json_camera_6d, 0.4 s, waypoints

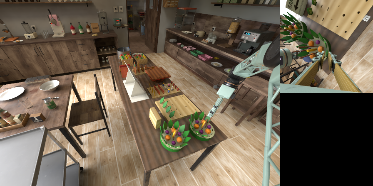R 558 165 892, -32 88 34, 65 -6 76, 17. Base. Camera 788, 0 -77 -64
{"arm": {"position": [0.558, 0.165, 0.892], "rotation": [-0.688, -0.465, 0.557, 0.651, -0.057, 0.757], "gripper": 0.017}, "base": [0.000, 0.000, 0.000]}

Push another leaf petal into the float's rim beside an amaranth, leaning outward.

{"arm": {"position": [0.548, 0.123, 0.880], "rotation": [-0.660, -0.482, 0.576, 0.675, -0.043, 0.737], "gripper": 0.017}, "base": [0.000, 0.000, 0.000]}
